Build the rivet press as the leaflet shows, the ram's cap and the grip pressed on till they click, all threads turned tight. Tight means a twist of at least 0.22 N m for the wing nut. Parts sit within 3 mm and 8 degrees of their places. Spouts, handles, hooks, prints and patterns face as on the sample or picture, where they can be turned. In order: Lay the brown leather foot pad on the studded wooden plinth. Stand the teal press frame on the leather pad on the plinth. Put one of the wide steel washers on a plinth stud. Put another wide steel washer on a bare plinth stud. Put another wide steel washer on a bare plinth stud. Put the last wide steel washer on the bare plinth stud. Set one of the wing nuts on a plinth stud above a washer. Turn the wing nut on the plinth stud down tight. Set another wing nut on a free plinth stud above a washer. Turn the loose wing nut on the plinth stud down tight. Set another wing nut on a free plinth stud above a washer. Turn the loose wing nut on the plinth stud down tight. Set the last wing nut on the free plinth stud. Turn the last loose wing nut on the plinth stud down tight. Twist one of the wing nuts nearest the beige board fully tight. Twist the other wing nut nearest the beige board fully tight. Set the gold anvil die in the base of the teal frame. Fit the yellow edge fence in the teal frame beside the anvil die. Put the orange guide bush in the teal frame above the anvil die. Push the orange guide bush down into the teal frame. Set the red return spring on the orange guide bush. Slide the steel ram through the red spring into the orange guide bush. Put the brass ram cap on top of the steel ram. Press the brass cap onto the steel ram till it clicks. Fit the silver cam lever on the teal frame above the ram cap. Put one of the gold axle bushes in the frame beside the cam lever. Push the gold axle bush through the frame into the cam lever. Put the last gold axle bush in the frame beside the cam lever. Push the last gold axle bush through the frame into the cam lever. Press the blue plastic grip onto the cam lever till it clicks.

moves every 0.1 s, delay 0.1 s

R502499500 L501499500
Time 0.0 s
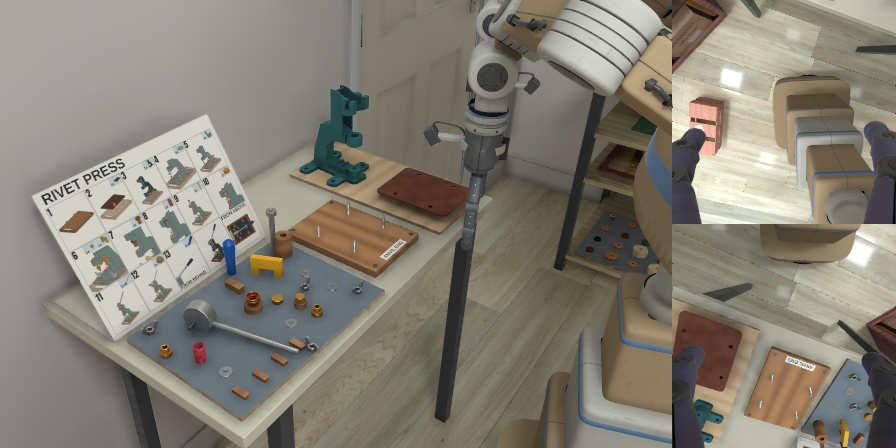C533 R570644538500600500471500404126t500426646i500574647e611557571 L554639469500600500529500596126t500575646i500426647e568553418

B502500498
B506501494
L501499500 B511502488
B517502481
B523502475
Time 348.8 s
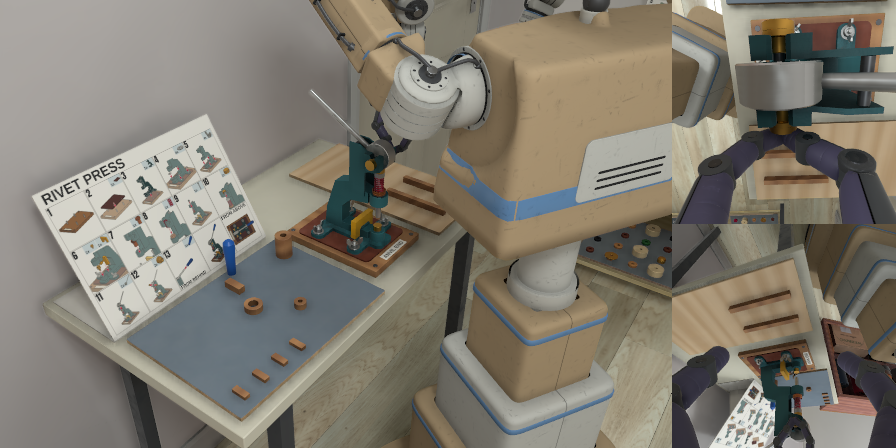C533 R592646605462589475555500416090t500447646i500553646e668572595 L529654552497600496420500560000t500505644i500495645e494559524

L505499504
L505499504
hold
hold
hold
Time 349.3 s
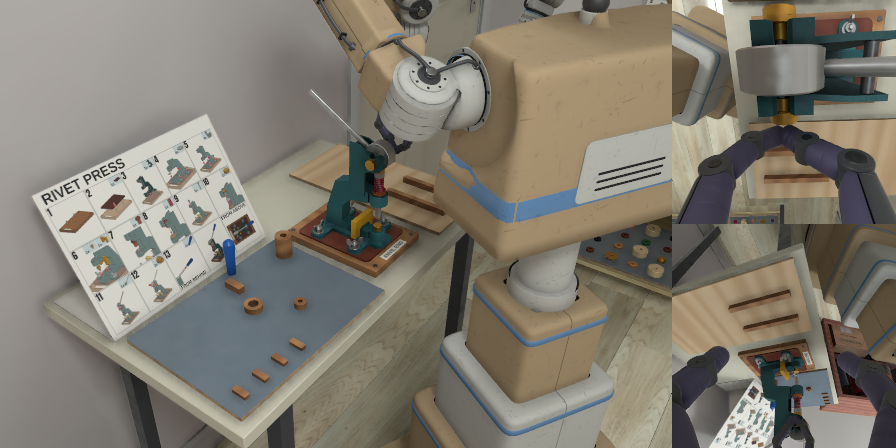C533 R592646604462589475555500416090t500447646i500553646e668572595 L530654554496600495420500560000t500504644i500495645e496559526

R492493489 L504494505t500473482i500540469
R482487478 L508487510t500483490i500528481
R473481468500501500500 L508474509500501500500t500506499i500501496
R467477461500502500500 L504463503502503499500t500523502i500479501
R464475458 L496456495506510495500t500524502i500476502
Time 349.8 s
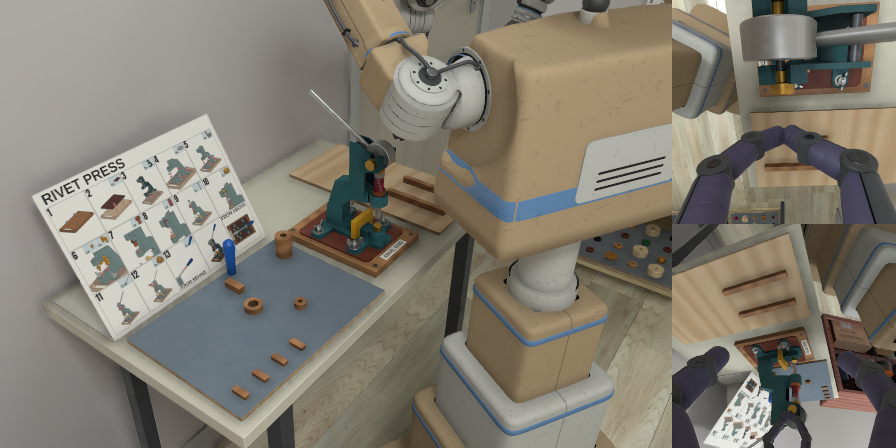C533 R584640595462589476554500416090t500447646i500553646e665570595 L533647558496600495420500560000t500508644i500495644e499556526

R464476458500501500500 L488452487509518490500t500518502
R471481466 L482450483510523487500
R480486476 L479450482510525485500
R491492488 L474457482510524484500i500499500
R498497496 L467471482510521485500t500499500
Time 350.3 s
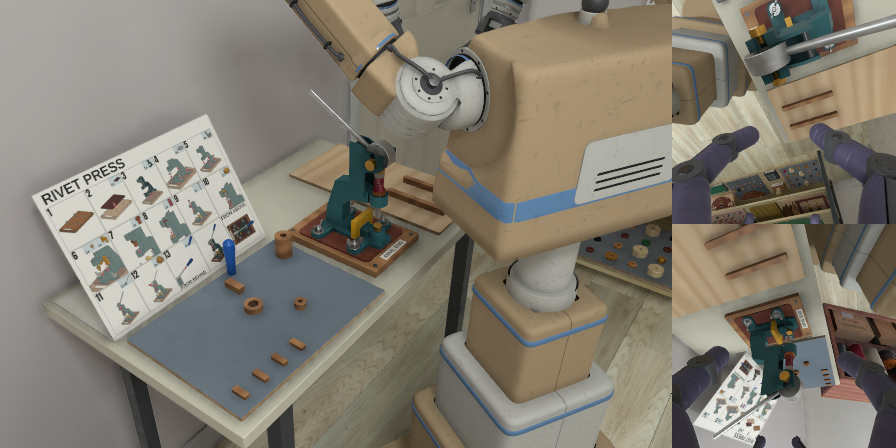C533 R569631578462589476553500415090t500447646i500553646e652564593 L525622551518598510447501585041t500529646i500471647e482548503

L459493483509514488500e465524452
L453510484508508490500e470530456
L450522486507503492500
L451529487507500494500
L452531487507499495500
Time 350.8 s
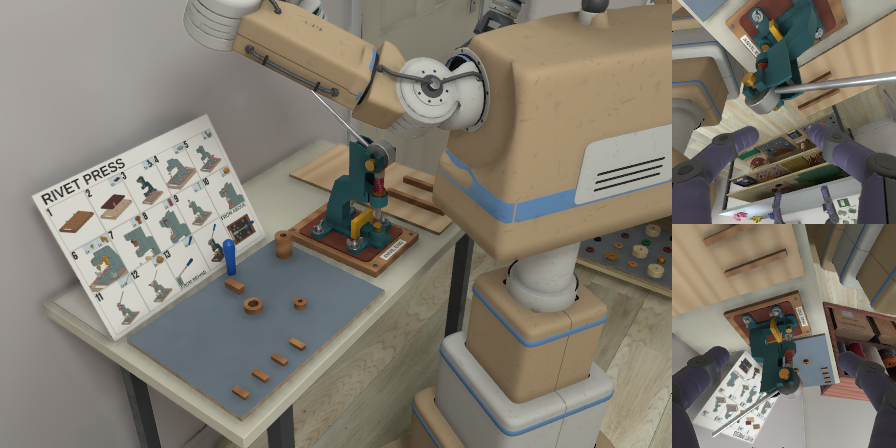C533 R569631578462589476553500415090t500447646i500553646e652564593 L502624544540589520463496593040t500529646i500471647e464562476

L453531488507499495500
L451532488507499495500
R502499499500501500500 L451532488507499495500
L451532488507499496500
L451531488507499496500
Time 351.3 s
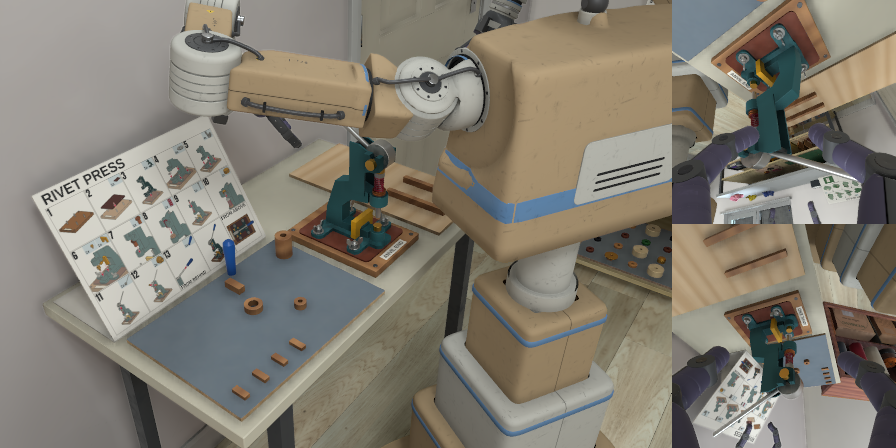C533 R569631578461589476552500415090t500447646i500553646e652564593 L476641537550580532461488591040t500529646i500471647e458579462

L452531488507498495500
L452532487507497495500e497515517
L455534486506493493500e496519522
L462537485505487491500e498525516
L475535483504481489500
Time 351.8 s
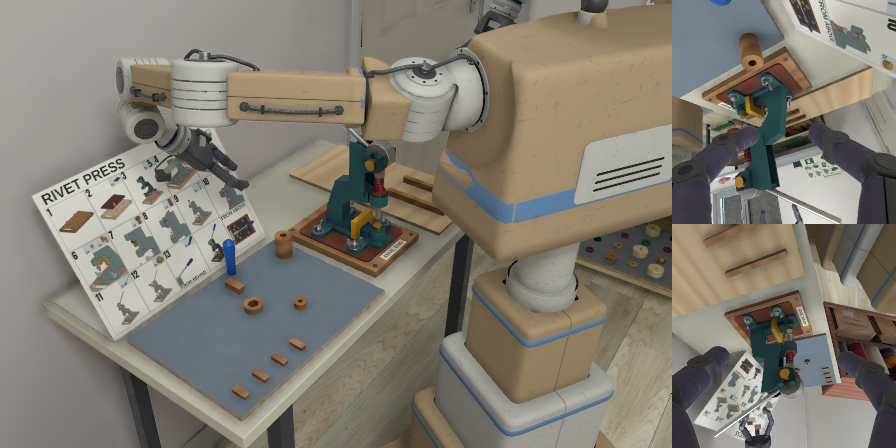C533 R569631578461589477552500415090t500447646i500553646e652564593 L451659530556569546451483586040t500528646i500471647e457588466

R502498499 L487533481503477488500
L497526482502476489500
L502519486502477490500
L504516489503478490500
L505515490505478490500
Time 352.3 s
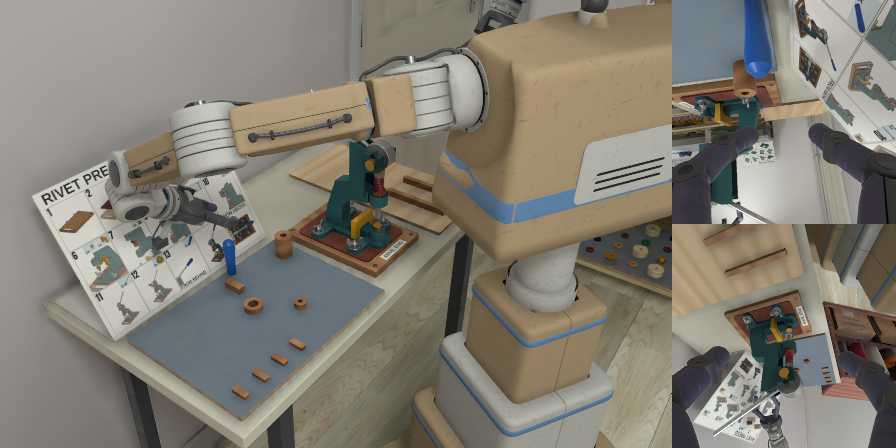C533 R569630578461589477552500415090t500447646i500553646e652564593 L445675522546557568420493560040t500528646i500471647e459599451

L507514491506480491500
L507514494505486493500
L506514497503492495500
L505508500502496498500
hold
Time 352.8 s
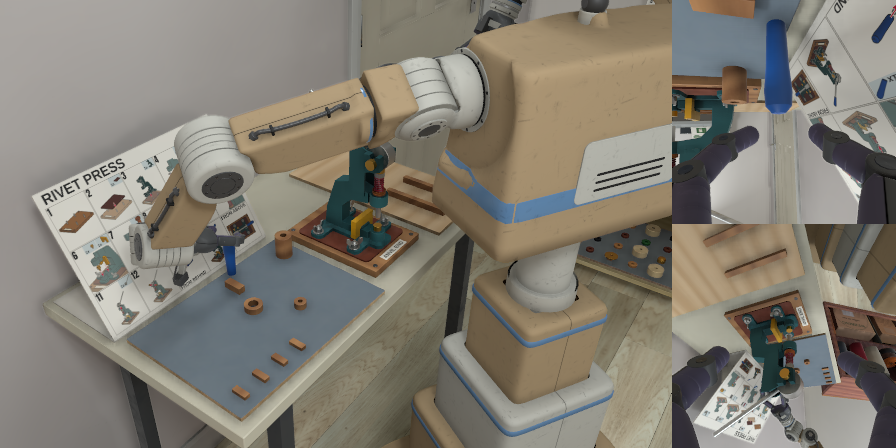C533 R569630578462589476552500415090t500447646i500553646e652564593 L446684518533548581407500538040t500528646i500471647e461604447

hold
L502498500
L502501500
L502511500
L503520499
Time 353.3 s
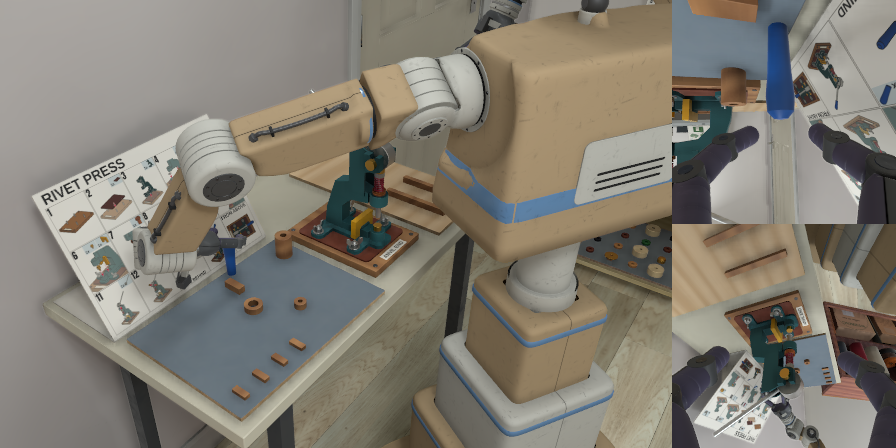C533 R569630578461589476552500415090t500447646i500553646e652564593 L446685518533547582407500537040t500528646i500471647e461605448

L503521499
L503516499
L502508499
hold
hold
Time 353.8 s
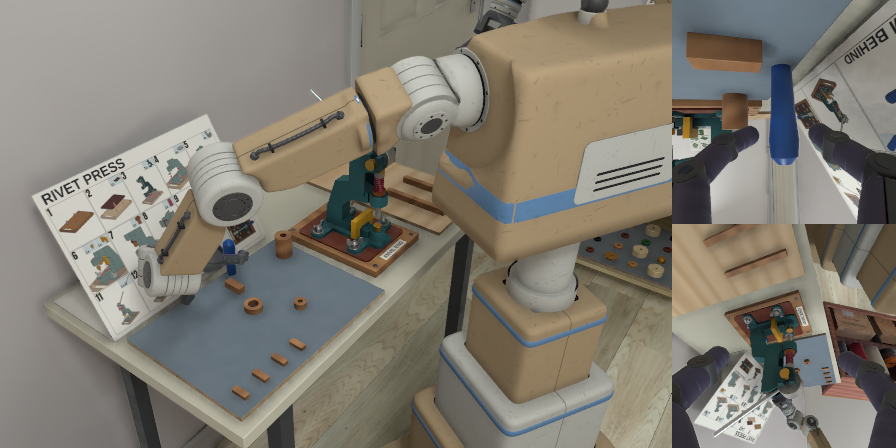C533 R569630578461589476552500415090t500447646i500553646e652564593 L447694518533547582407500537040t500528646i500471647e463616452

hold
hold
L502498500
L503497501
L503497501
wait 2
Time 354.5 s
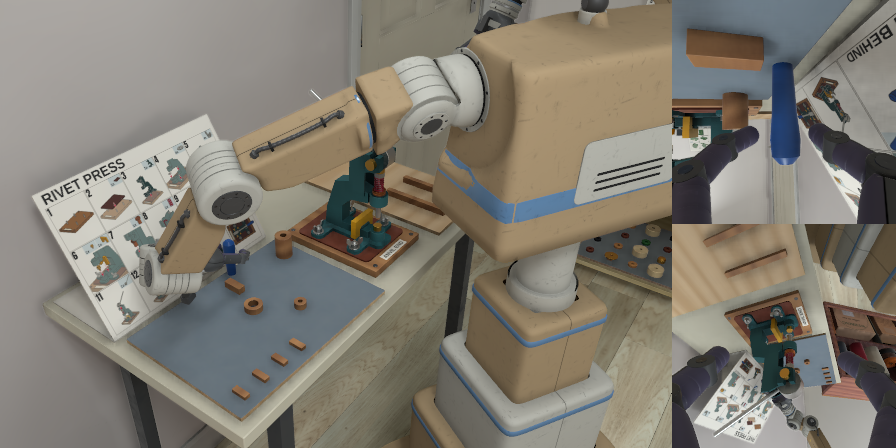C533 R569630578462589476552500415090t500447646i500553646e652564593 L447693519533547582407500537040t500528646i500471647e463615451

L501498499
hold
L501498499
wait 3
Lt500495500i500505500
hold
Lt500495500i500505500
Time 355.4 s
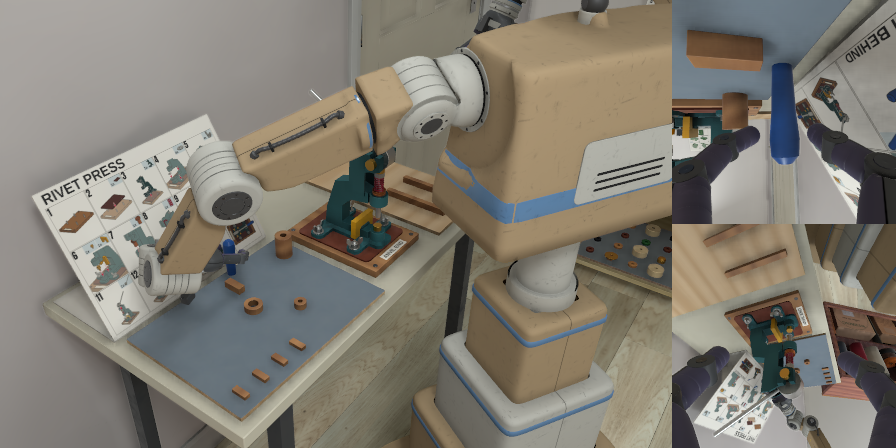C533 R569630578462589476552500415090t500447646i500553646e652564593 L447693518533547582407500537036t500526646i500473647e463615451

Lt500495500i500505500
Lt500495500i500505500
Lt500495500i500505500
Lt500495500i500505500
Lt500499500i500502500
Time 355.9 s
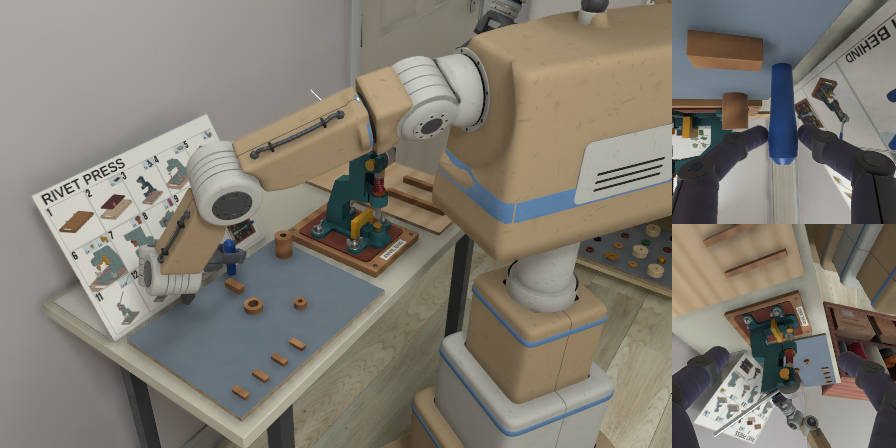C533 R569630578462589476552500415090t500447646i500553646e652564593 L447693518533547582407500537022t500519646i500480647e463615451

Lt500489495i500518493
Lt500477489i500534482
Lt500469482i500544471
hold
hold
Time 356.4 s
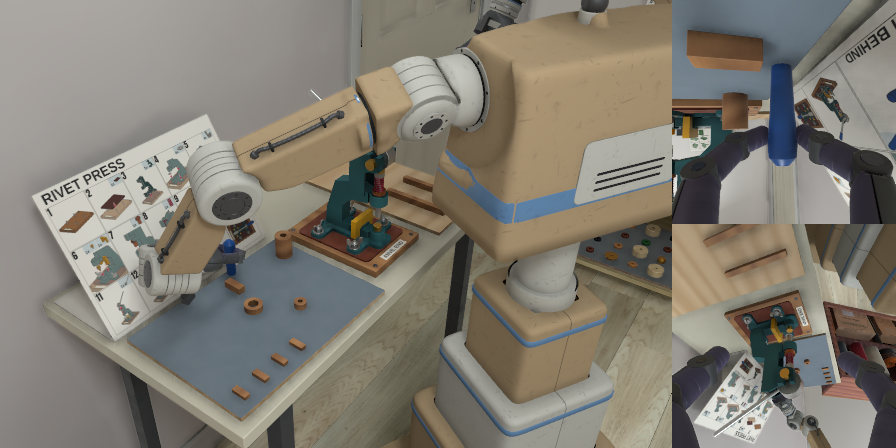C533 R569630578462589476552500415090t500447646i500553646e652564593 L447693518533547582407500537017t500516645i500482646e463615451

Lt500471484i500544472
hold
hold
L501487502499499500500
L500477507498498499500
L496472519495494498500
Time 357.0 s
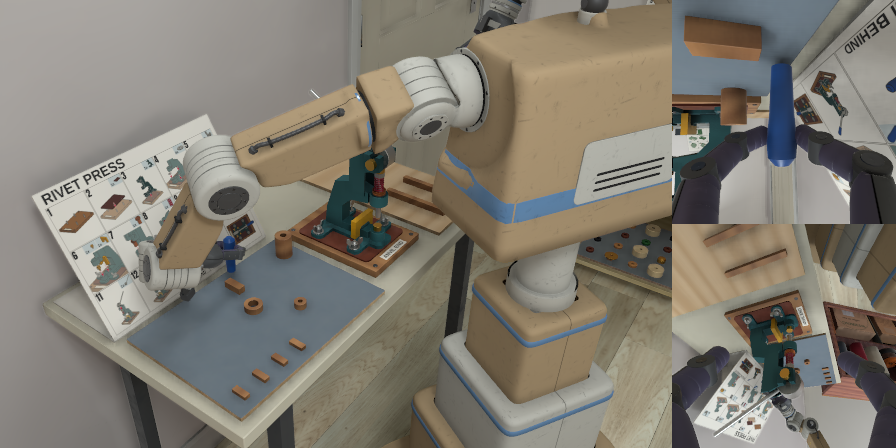C533 R569630578462589476552500415090t500447646i500553646e652564593 L447690519532548582407500536016t500515644i500482646e462613451

L495470533491490497500
L496467543487488495500
L498463547484487494500
L504458546482486493500
L512455541481487492500
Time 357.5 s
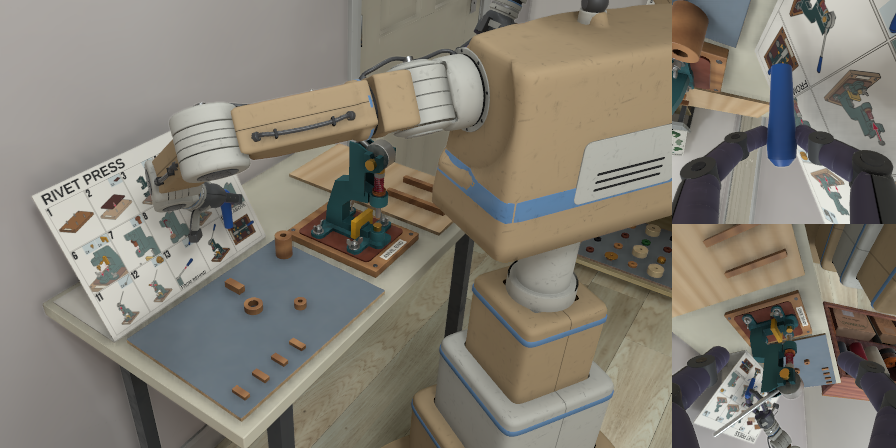C533 R569630578462589476552500415090t500447646i500553646e652564593 L444674540520561577402514515016t500515644i500482646e460598447

L521452535480489492500
L526451530480490491500
L529450529481490490500
L530451529482490489500
L530452530483489488500e502475565
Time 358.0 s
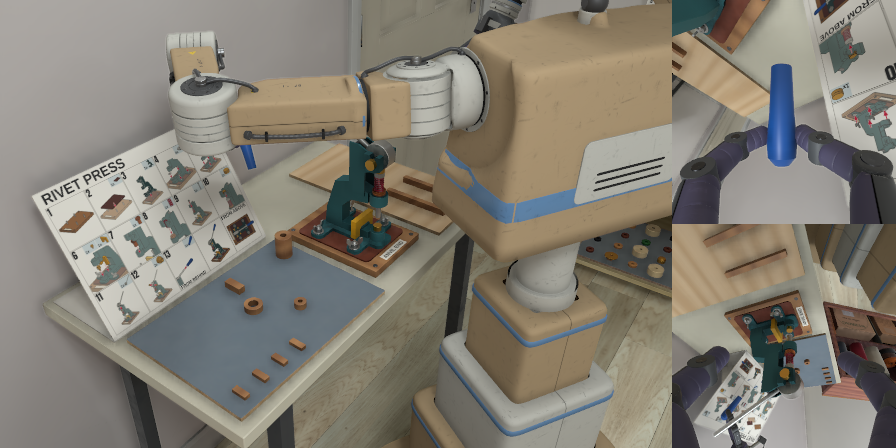C533 R569630578462589476552500415090t500447646i500553646e652564593 L455649557518580557405530488016t500515644i500482646e457594462

L530452532484489486500e509461566
L529452534485488485500e518451564
L526455533487488485500e526452558
L523460528491489487500e527460546
L520470520494491490500e524471533
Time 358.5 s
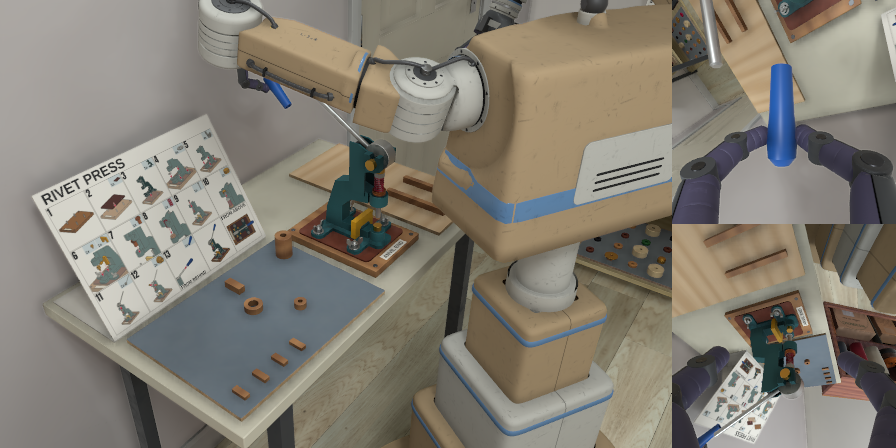C533 R569630578462589476552500415090t500447646i500553646e652564593 L467628572529587540419545462016t500515644i500482646e463574493

L518484509496494494500e513485515
L516497499498497497500e501498499
L510502496e497503495
L505501497
hold
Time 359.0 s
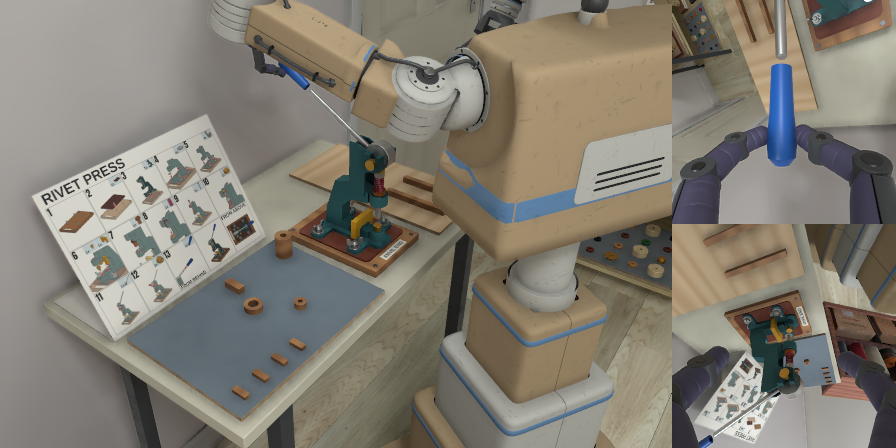C533 R569630578462589476552500415090t500447646i500553646e652564593 L475621577534586538428550451016t500515644i500482646e467567498

hold
hold
Lt500472485i500544471
L502499498
L503500497
hold
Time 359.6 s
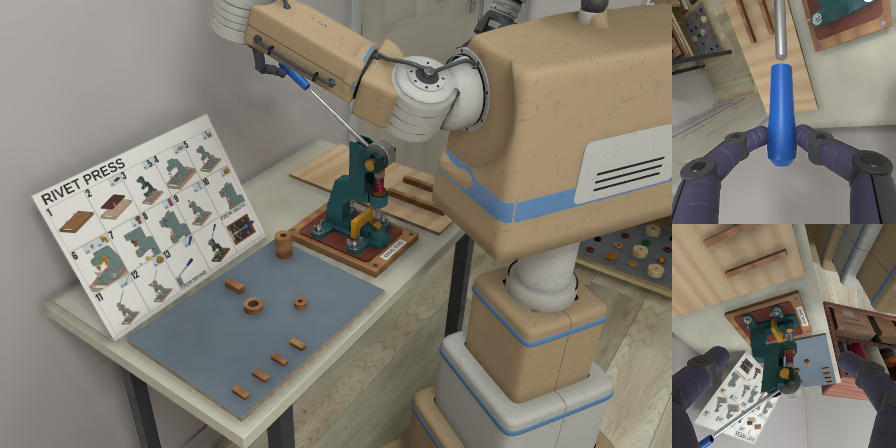C533 R569630578461589476552500415090t500447646i500553646e652564593 L475621577534586538428550451016t500515645i500482646e467567498

hold
hold
L502498500
L501498499
L501498499
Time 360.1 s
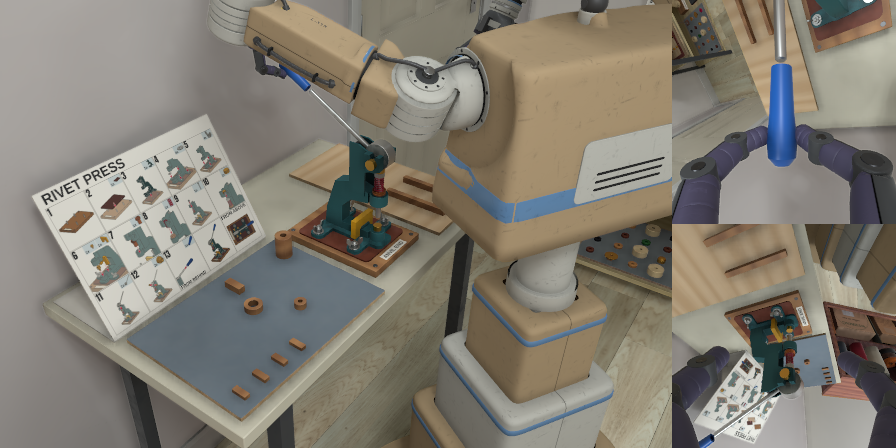C533 R569630578462589476552500415090t500447646i500553646e652564593 L476621577534586538428550451016t500515645i500482646e467568498

hold
hold
L503500498500499499500e500499498
L505502497501498499500e497500494
L506502496501498499500e497501494
L506501496e498501496
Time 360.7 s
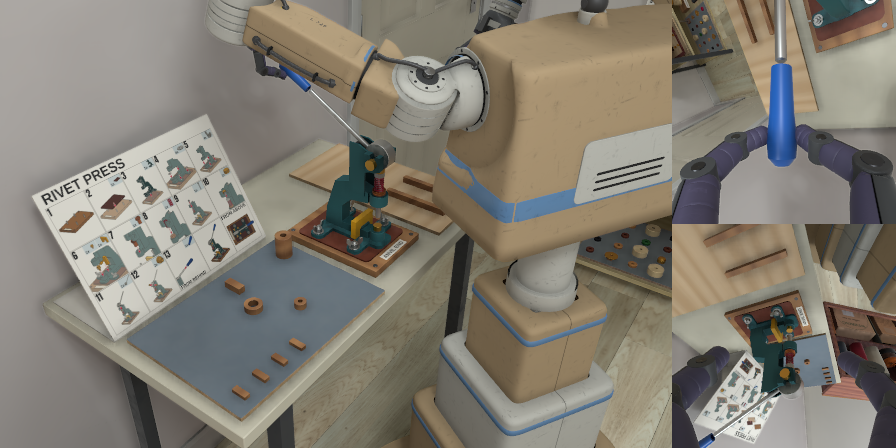C533 R569630578461589476552500415090t500447646i500553646e652564593 L476622577534586538429551450016t500515645i500482646e466567496

L506501496
L505501496
hold
hold
hold
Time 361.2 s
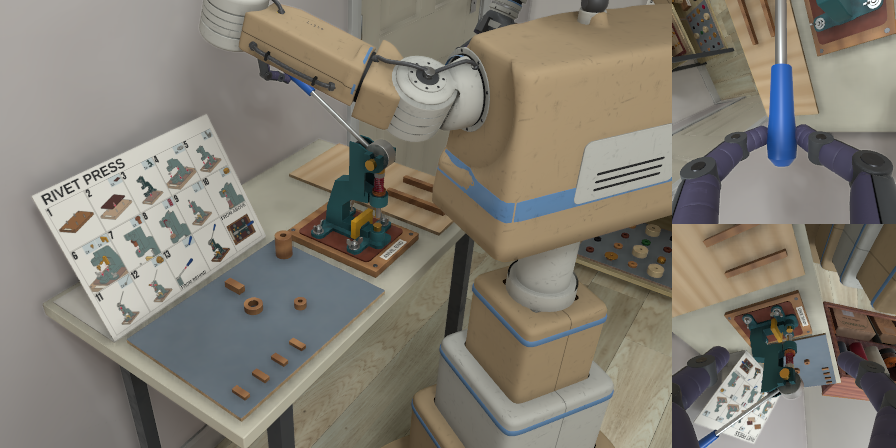C533 R569630578461589476552500415090t500447646i500553646e652564593 L478623575534585539430551450016t500515645i500482646e465568493

L509503495
L514507490
L515508488
L514507490
L511505492
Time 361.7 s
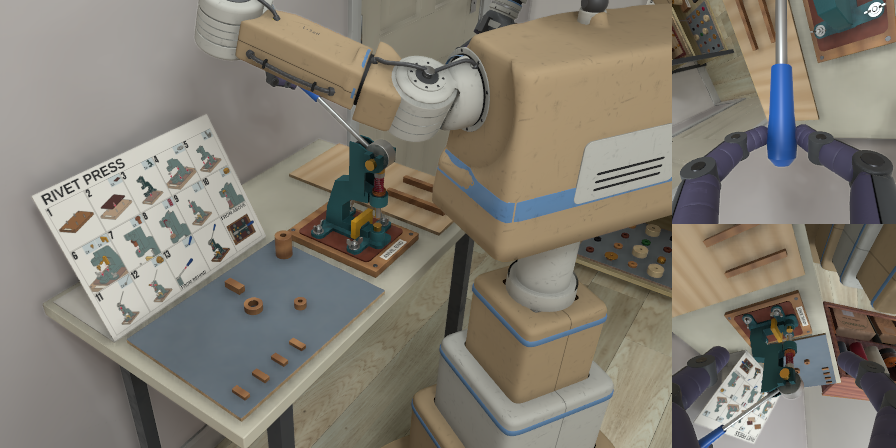C533 R569630578461589476552500415090t500447646i500553646e652564593 L481626572534585539430551450016t500515645i500482646e463571490

L508503494
L508503495
L509504494
L509503494
Lt500471484i500543473
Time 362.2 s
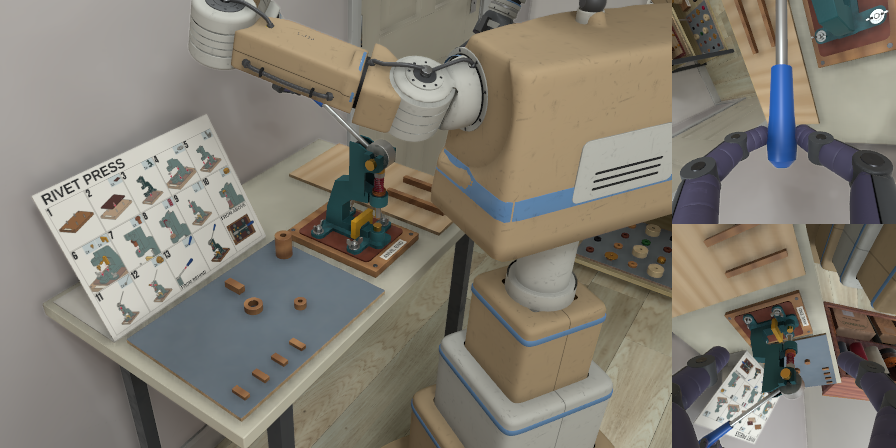C533 R568631578462589476552500415090t500447646i500553646e652564593 L484628571534585540430551450016t500515644i500482646e461572487

hold
hold
L504501497
L501499500
L501499500
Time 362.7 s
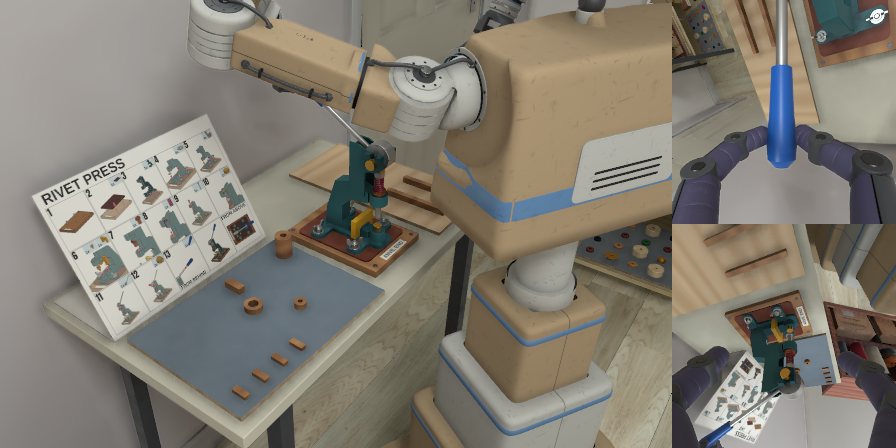C533 R569630578461589476552500415090t500447646i500553646e653564593 L484627570534585540430551450016t500515644i500482646e461572487

hold
hold
L500499501
L500497501
L500497501
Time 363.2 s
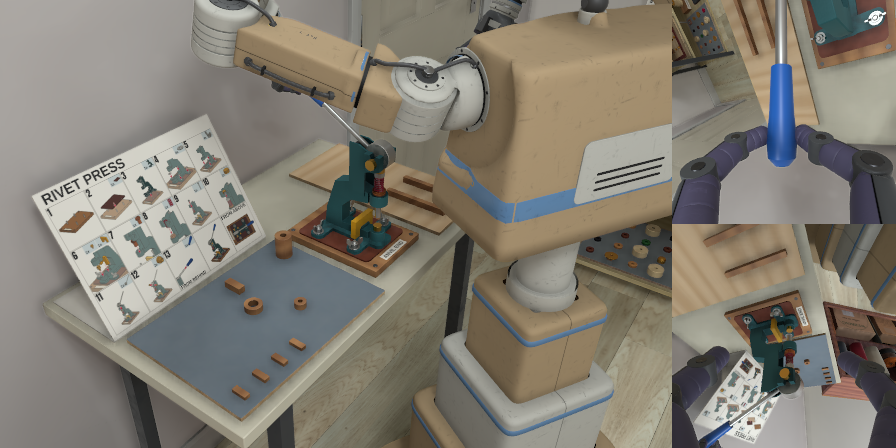C533 R569630578462589476552500415090t500447646i500553646e652564593 L483628571535585539430551450016t500515644i500482646e462572488

hold
hold
hold
L501498499
L502499498500499499500
hold
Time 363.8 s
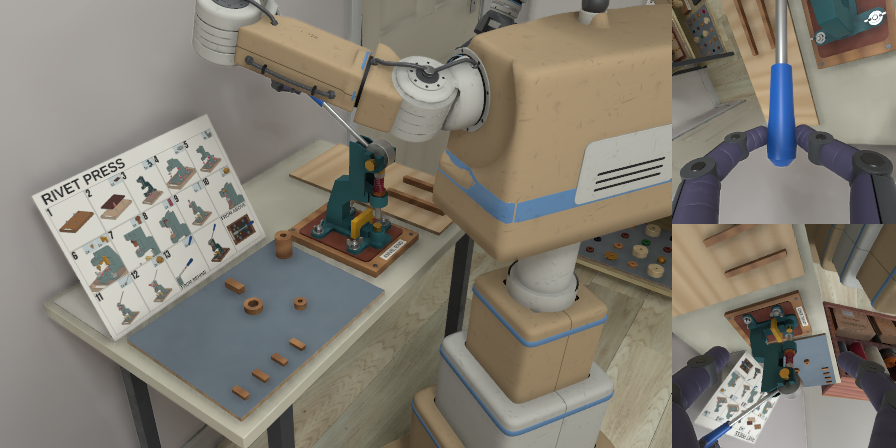C533 R569630578462589476552500415090t500447646i500553646e652564593 L483627571535585539430551450016t500515644i500482646e462572489

L502499499
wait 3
Lt500478489i500535481
Lt500492497i500513496
Lt500501500i500499500
Lt500503500i500497500
L502499499t500504500i500496500
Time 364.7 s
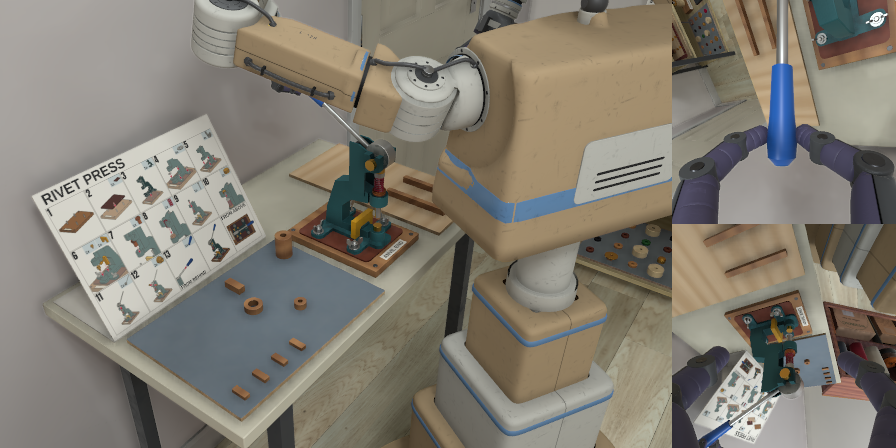C533 R569630578461589476552500415090t500447646i500553646e652564593 L484628571535585539431552449020t500517645i500480647e462572488

Lt500508501i500494500
Lt500508501
Li500497500
hold
hold
hold
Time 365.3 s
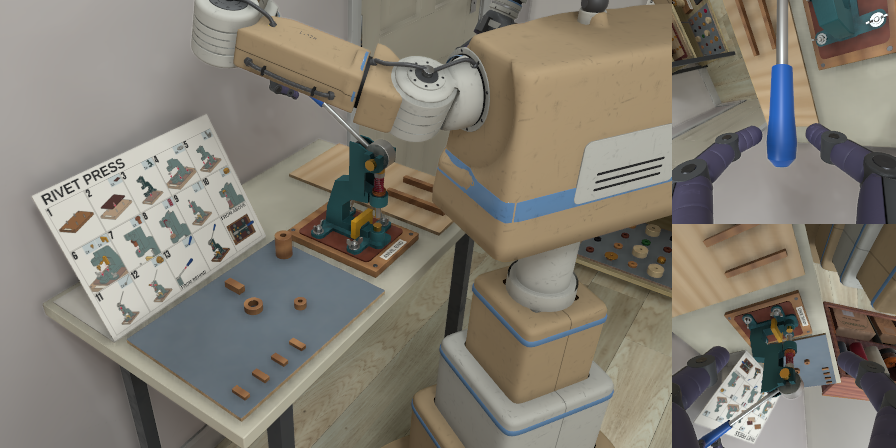C533 R569630578461589476552500415090t500447646i500553646e652564593 L484628571535585539431552449035t500526646i500474647e462572488

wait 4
L498488495t500512500i500488500
L494480490
L489480485
L485486479e500491486
L479499471e497496476
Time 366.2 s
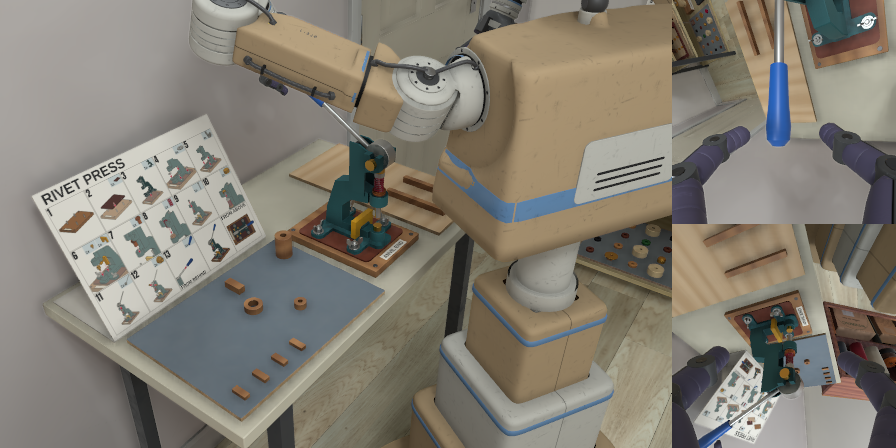C533 R569630578461589476552500415090t500447646i500553646e652564593 L480621566535585539431552450058t500538646i500463647e462570485

L474509463e495502469
R501499499 L471515458e494509469
L473515460e495512473
L479512468
L486508478
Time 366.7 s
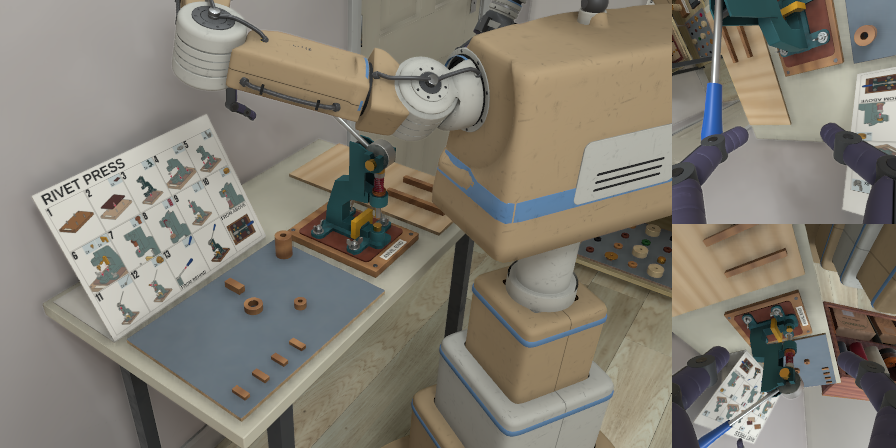C533 R569630578462589476552500415090t500447646i500553646e652564593 L465627547536585540431553450059t500538646i500463647e459573469

L494503489
hold
hold
hold
hold
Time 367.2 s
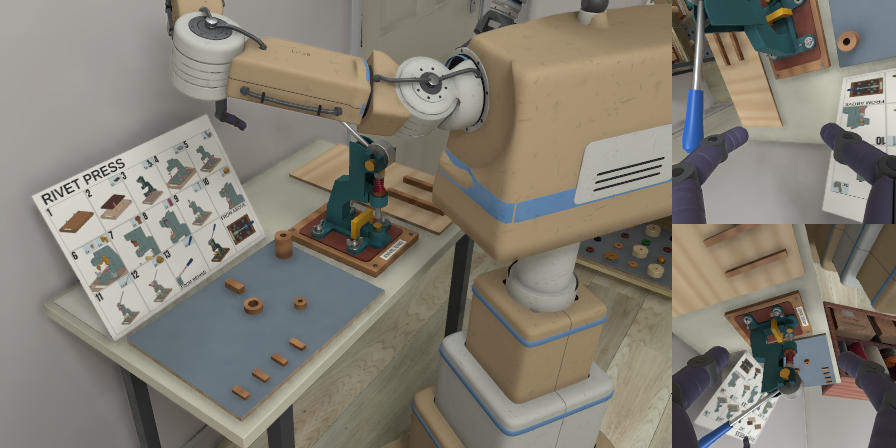C533 R569631578461589476552500415090t500447646i500553646e652564593 L462629543535585539431552450059t500538646i500463647e459575465

hold
hold
hold
hold
hold
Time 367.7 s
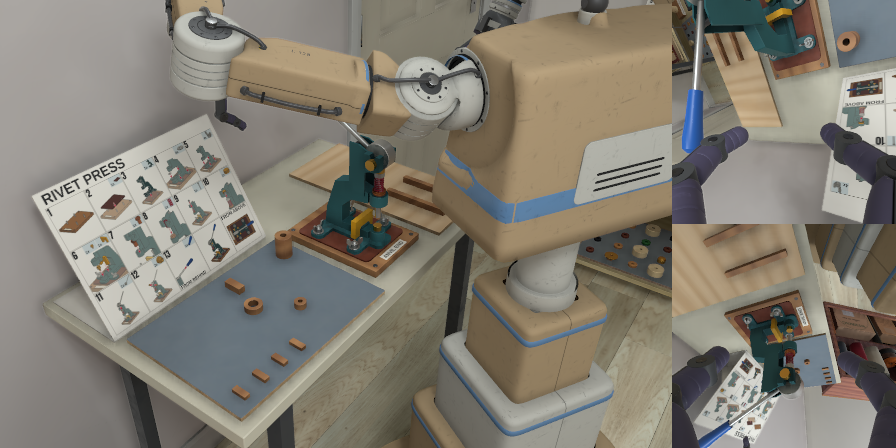C533 R569631578462589476552500415090t500447646i500553646e652564593 L462629543535585539431552449059t500538646i500463647e459575465

hold
hold
hold
hold
hold
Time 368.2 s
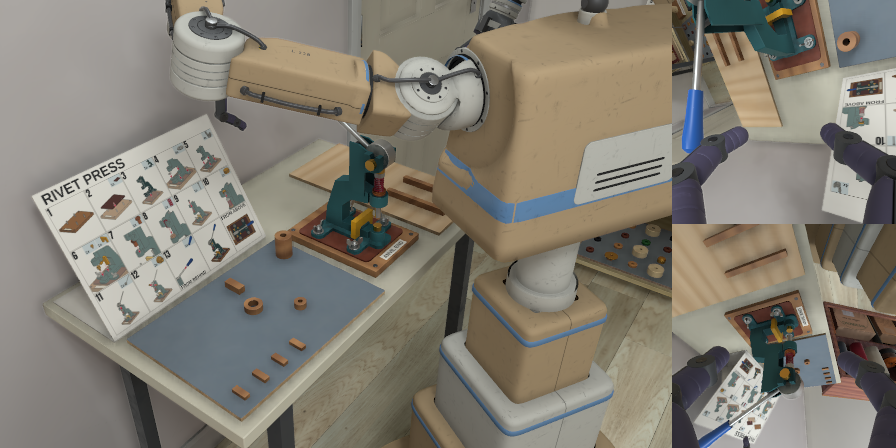C533 R569631578462589476552500415090t500447646i500553646e652564593 L462629543535585539431552449059t500538646i500463647e459575465

done
